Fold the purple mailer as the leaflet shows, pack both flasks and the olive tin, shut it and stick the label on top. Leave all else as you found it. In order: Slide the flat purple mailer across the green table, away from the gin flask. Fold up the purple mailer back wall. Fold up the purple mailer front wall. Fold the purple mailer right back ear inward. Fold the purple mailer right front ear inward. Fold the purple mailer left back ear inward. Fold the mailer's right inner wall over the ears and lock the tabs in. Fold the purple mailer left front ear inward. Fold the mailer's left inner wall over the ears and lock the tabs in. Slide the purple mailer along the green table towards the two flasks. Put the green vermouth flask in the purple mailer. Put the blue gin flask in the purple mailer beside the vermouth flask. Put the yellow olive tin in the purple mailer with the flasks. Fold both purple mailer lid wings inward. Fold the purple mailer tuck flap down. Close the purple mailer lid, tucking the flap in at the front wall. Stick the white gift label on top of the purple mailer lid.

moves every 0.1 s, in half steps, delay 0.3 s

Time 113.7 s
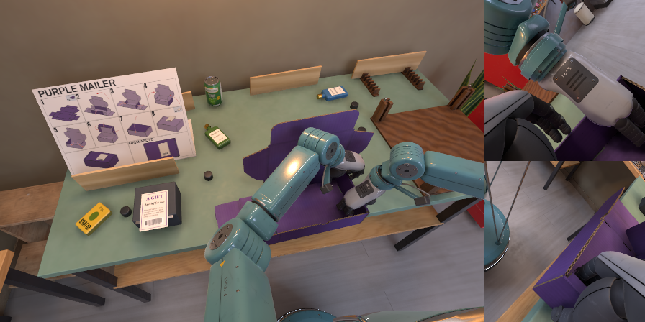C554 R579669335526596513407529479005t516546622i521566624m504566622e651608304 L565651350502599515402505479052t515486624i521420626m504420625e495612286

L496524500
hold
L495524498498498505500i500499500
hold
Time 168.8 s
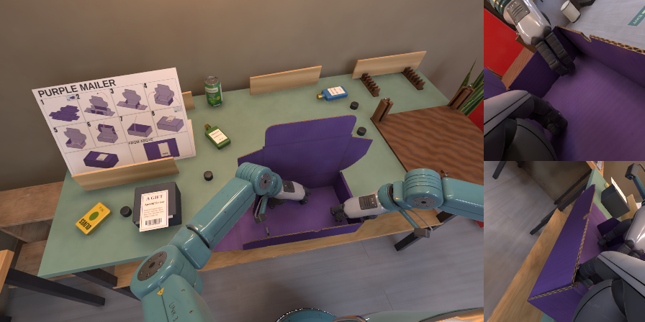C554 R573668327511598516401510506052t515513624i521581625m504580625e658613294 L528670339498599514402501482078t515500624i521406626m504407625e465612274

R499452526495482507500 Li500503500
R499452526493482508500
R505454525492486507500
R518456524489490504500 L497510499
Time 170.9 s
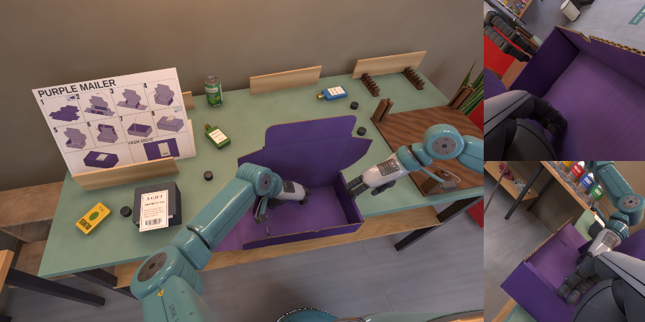C554 R579652337495600504401495484051t515513624i521579625m505579624e661603300 L528670339498599514402500481078t515500624i521406625m504407625e465612274

Ri499502500m499504503
R507530501t500495500i499508500m499511504 Lt500503500i502501501m500497500
R505520502t500489500i498516500m499518503 Li502500501
R502510499t500485500i499522499m499525502
R497500499i500515499m499527502 Li501499501
R495490498i501503500m499517500 L500496496
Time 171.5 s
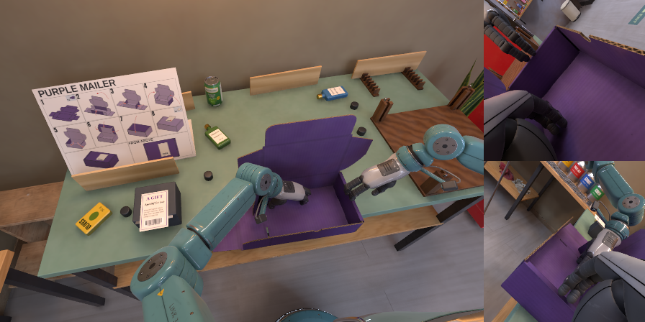C554 R579652337495600504401496484060t515509624i520587626m504581624e661603300 L528670339498599514402500481082t515502624i521406625m504404625e465612274

R496476500i501496500m500497499 L499472487i500498500
R500476500m501491499 L499436487
R500476500m501492499 L492408491i499499499
R500482500 L485408490497492499500
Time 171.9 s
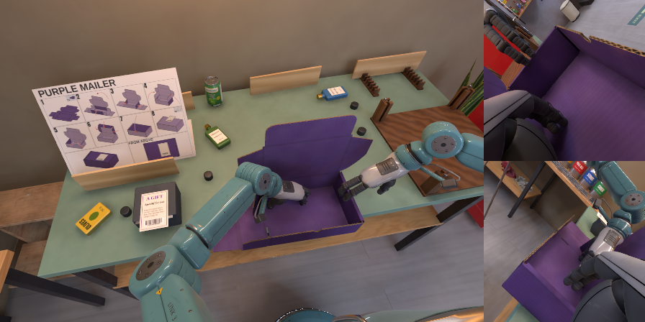C554 R579650337499600503401499485089t515498624i521598625m503604626e661602302 L528668338497599513402499482084t515503624i522405626m504404625e464611274

R500492500m500498500 L479428487495480498500
L477452483494470497500
L479478482491466496500
L479494482491464496500
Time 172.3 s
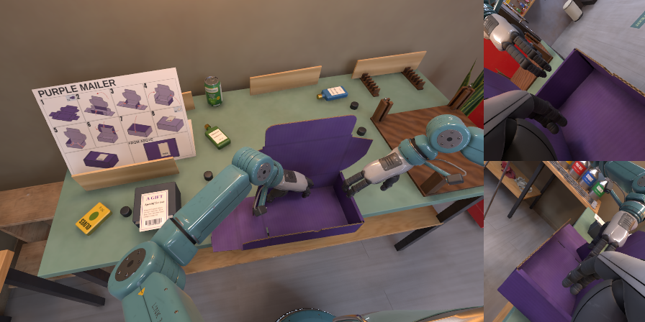C554 R579646337499600503401500485084t515497624i521596625m504597625e661601302 L525650336496599512403499475084t515503624i521404625m504404625e457605273

L477498483491462496500
R487502501 L477496483491462496500
R464502504503500501500 L479496482491464496500
R445504508504500500500 L479498482491464496500
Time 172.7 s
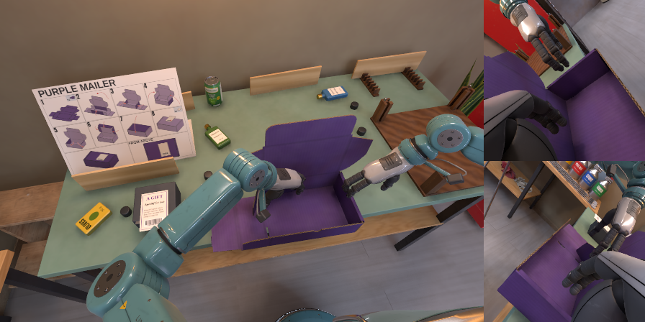C554 R579646337499600503401500485084t515497624i521596625m504596625e661601302 L520647331497600504413499450084t515503624i521404625m504404625e452605267

R439504509506500499500 L477496483491462496500
R439506507506500499500 L479496482491462496500
R439506507504500500500 L479496482491462496500
R440514508505500502500 L479498482489464497500
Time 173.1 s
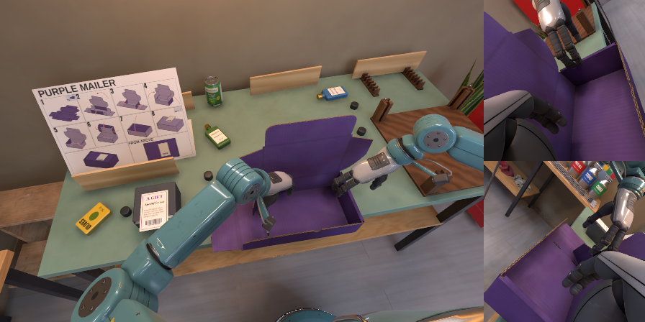C554 R569647338499600506401500485084t515497624i521596625m504596625e653603306 L516645327500600497430498428084t515503624i521404625m504404625e448606262

R447530507507500501500 L476498481489464497500e487494482
R459550505507500501500 L476496481492462498500
R476566502505500502500 L478496480492462498500
R488574500 L479498482491462496500
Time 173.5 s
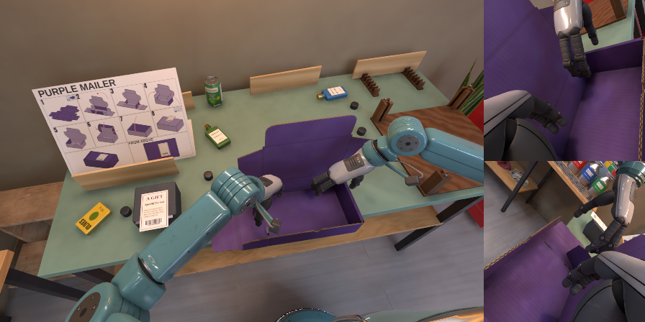C554 R556650340500600510401501485084t515497624i521596625m504596625e643606309 L511645323504599490453493412084t515503624i521404625m504404625e446605257

R494572501504500503500 L477500483493464495500
R496562500504500500500 L471510482494466490500
R497548499 L462528482499470482500
R500528500 L456544483504474475500
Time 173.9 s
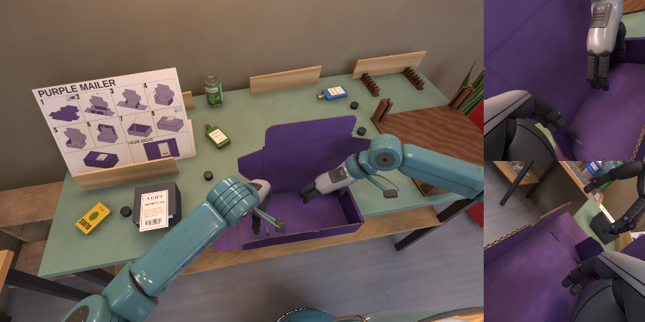C554 R552665340499599513401501485084t515497624i521596625m504596625e638612306 L506644319510599486479489403084t515503624i521404625m504404625e444605252

R502516499500500500500 L452556484508480470500
R502516499i501500501 L451560486510482469500
L452560488510482469500
L459552489509486472500
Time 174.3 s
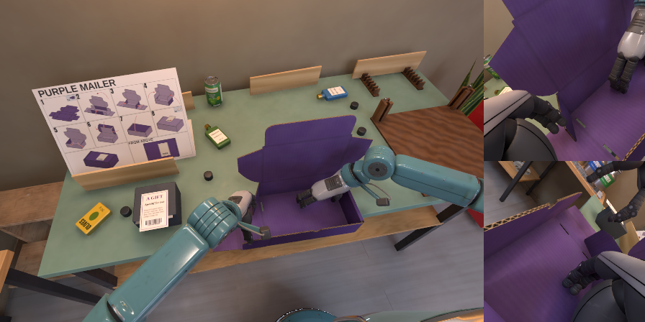C554 R552670340497599514401499485084t515497624i520596625m504596625e637614304 L497654315532594493498494400084t515503624i521404625m504404625e438603237

L468540493509490479500
Rt500502500 L479524496505492488500
hold
Rt500502501 L497502502
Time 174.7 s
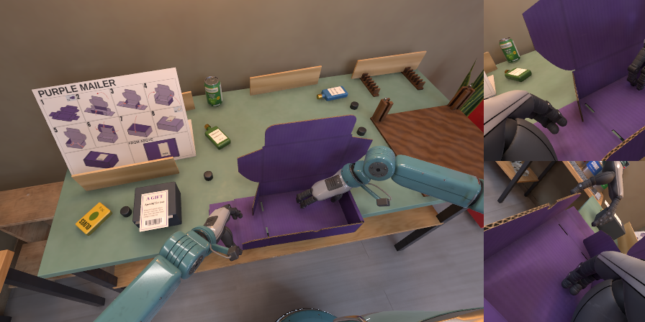C554 R552670341496599514401498485084t515497624i521595626m504596625e637614304 L490663313548588502506499400084t515503624i521404625m504404625e436599227

Ri501502500
hold
L504502503500494500500
L509500504500484500500
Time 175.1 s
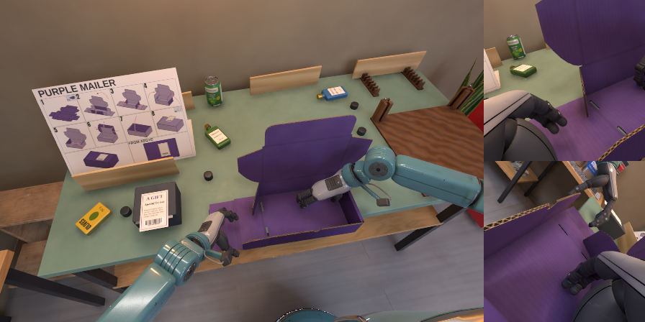C554 R552670341497599514401499485083t515497625i521595626m504596625e637614304 L489664313550587504508500400084t515503624i521404625m504404625e436599226

Rt500505501i500499500m500498500 L514502504500474500500
Rt500509501i500496500m500497500 L516500505500466500500
Rt500510501i500495500m500497500 L518500511500464500500
Ri500495501 L516500521500468500500
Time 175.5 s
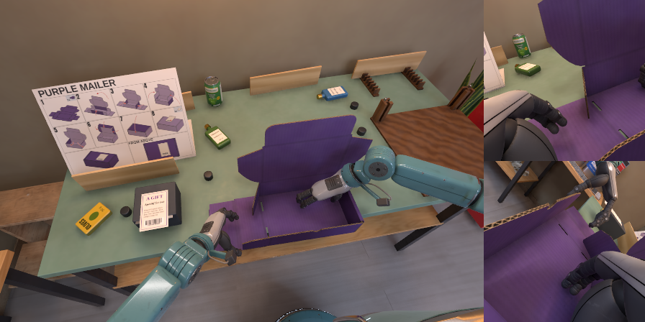C554 R552670341497599514401499485083t515497625i521595626m504595625e637614304 L491664314549587509519500402084t515503624i521404625m504404625e439604223

Rt501507501 L511502535500482500500
Rt501504500i500497500m500501500 L505502554500500500500
Rt501502500i501498500 L508500555500518500500
Rt501501500i501499500m500502500 L515500540500530500500
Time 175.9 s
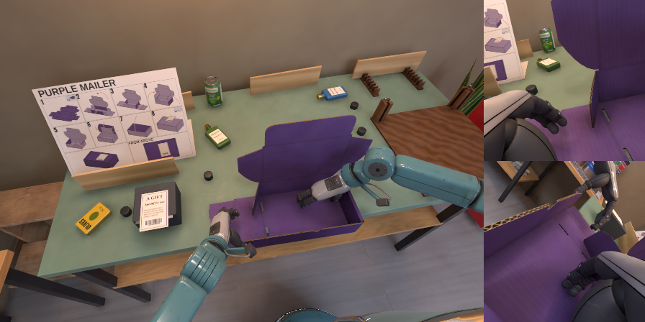C554 R552670340497599514401499485078t514500625i520595626m504593625e637614305 L494664318546587519539500408085t515503624i521404625m504404625e449616221

Rt501501500 L530500525500530500500t501498501e482482549
Rt501500500 L549500518500524500500t501497501
Ri500500501m500501500 L564500517500516500500
L569500512500508500500
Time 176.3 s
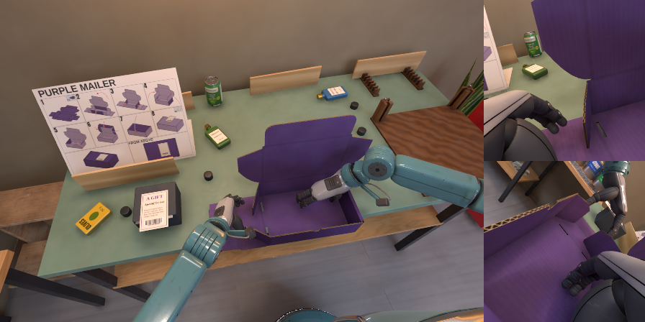C554 R551670340497599514401499485080t514500625i521595625m504594625e637614305 L498664326549587511523500403086t514504624i521404625m504404625e447614233

Rt501500500i500501500 L568502510500504500500
L565502509
L560502510t503500500
L553500509i501499500
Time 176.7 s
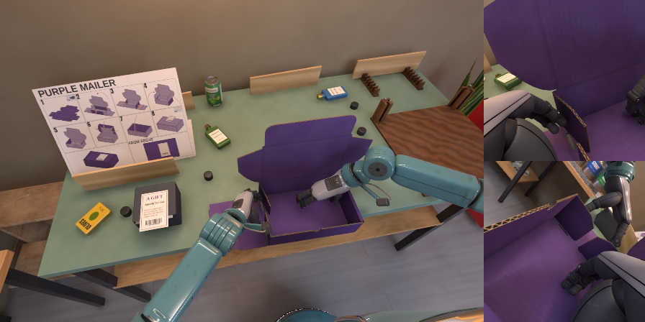C554 R551670340497599514401499485080t514499625i521594626m504595625e637614305 L511664329549587507514500401083t513502625i520404625m504404625e453620239

Rt501499500 L536500507t503501500
hold
L504502503t502502499
Lt501502499m500499500
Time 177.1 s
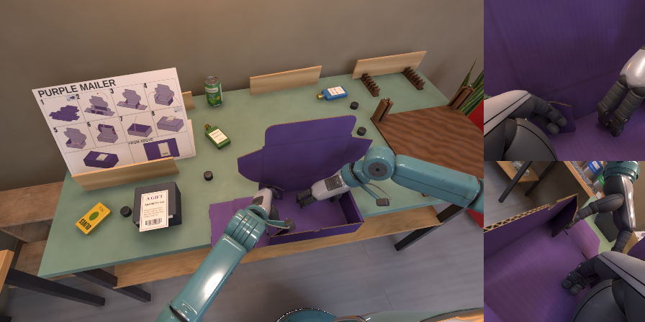C554 R552670340497599514401499485080t514500625i521595625m504595625e637614305 L522664330549587507514500401082t516501625i521404625m504404625e460625242

hold
Lt500502500
hold
Lt499502500
hold
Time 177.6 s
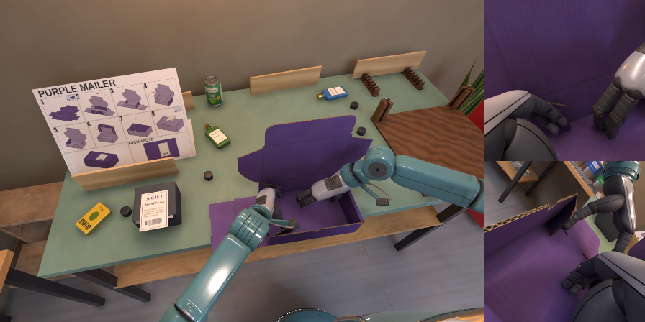C554 R551670340497599514401499485080t514499625i521594625m504595625e637614305 L523664331549587507515500401083t517502624i521403625m504404625e461625243

Lm500498500
hold
Lt499501500
hold
Lt499501500m501499500
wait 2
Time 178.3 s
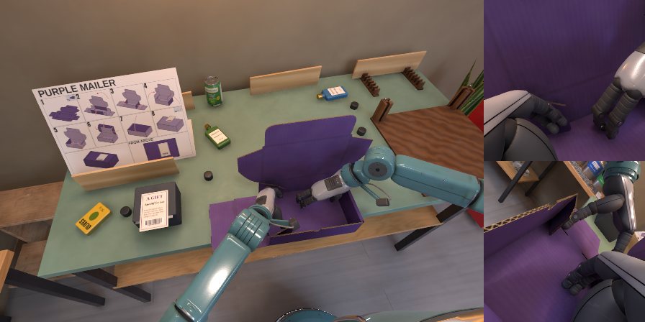C554 R551670340497599514401499485080t514499625i521594625m504595625e637614305 L523664330549587507515500401085t515503625i521403625m504403625e461625243

L487500498m500499500
L465498495
L443496493
L427494493
L423494490m500501500
L426494491t500500499
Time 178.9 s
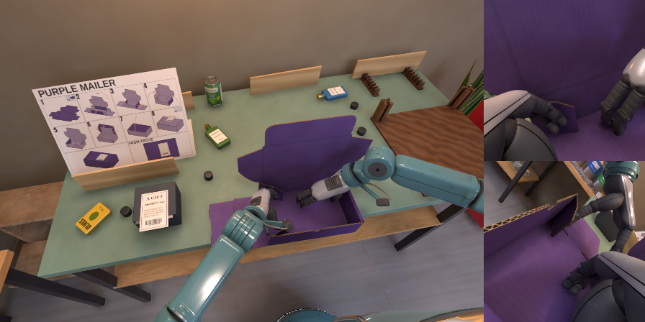C554 R551670340497599514401499484080t514499625i521594625m504595625e637614305 L516663329549587507515500401085t515503625i521404625m505403625e456622240

L436496492t500499500
L449498494
L469498497
L486500499
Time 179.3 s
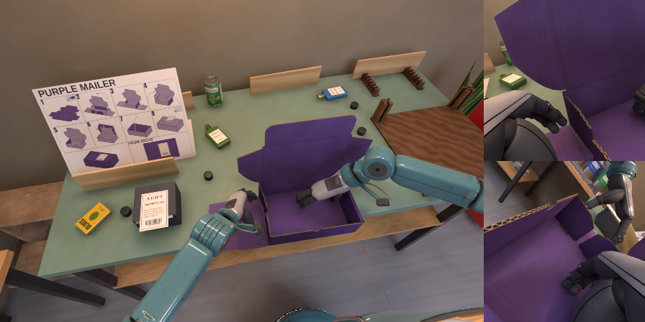C554 R551670340497599514401499485080t514499625i521594625m504595625e637614305 L501662327549587507514500401085t515503624i521403625m504403625e446613235

hold
hold
L501502502
hold
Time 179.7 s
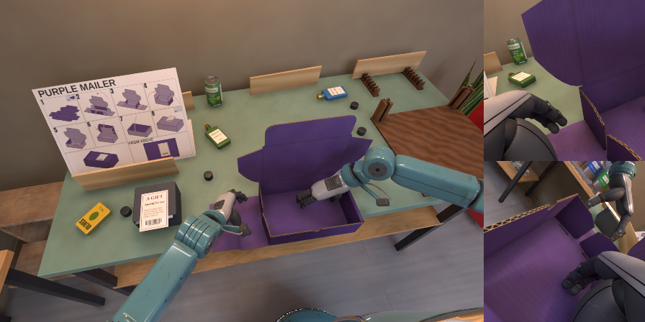C554 R551670340497599514401499484080t514499625i521594625m504595625e637614305 L496662326549587507515500401084t515503624i521403625m504403625e443611234

hold
L501502502
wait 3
L496500500501512506500t500495500i500506500m500505500
L489498497501524513500t500489500i500511500m500511500
L485494497501530518500t500489500i500512500m500512500
L485494494500532521500t500489500i500511500m500511500
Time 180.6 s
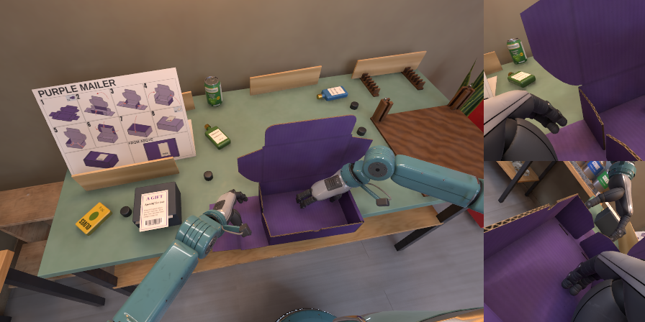C554 R551670340497599514401499484080t514499625i521594625m504595625e637614305 L497662326549587507513500401084t515503624i521404625m504404625e443610235

L485496494500532521500t500498500i500502500m500501500
L485496494500532521500t500493500i500504500m500502500
L485496494500532521500t500498500i500502500m500503500
L486496492500532521500t500499500m500502500
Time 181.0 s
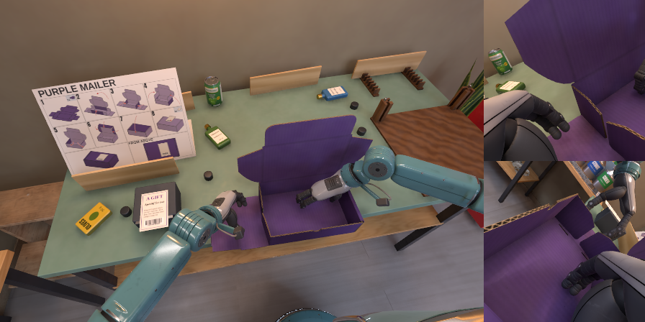C554 R551670340497599514401499485080t514499625i521594625m504595625e637614305 L493661325537593498491501400058t515490625i521418625m505417625e439604239

L486496492500532521500t500495500i500505500m500504500
L487496493500534521500t500499500i500501500m500501500
L485498494500534521500i500499500
L485498494500532521500
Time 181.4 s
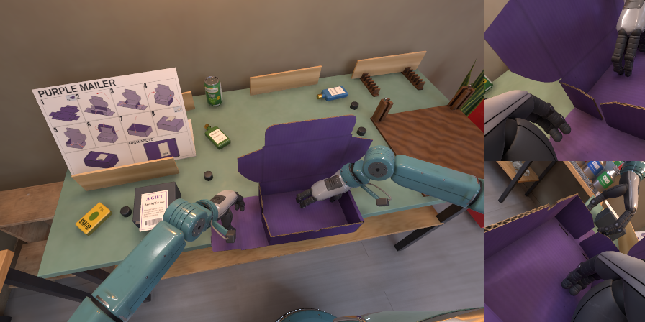C554 R551670340497599514401499484080t514499625i521594625m504595625e637614305 L490660323521597491468498405053t515488625i521420625m505419625e437600242

L486498492500532521500
L488498491502532520500
L489498488504532519500
L491502484508534518500
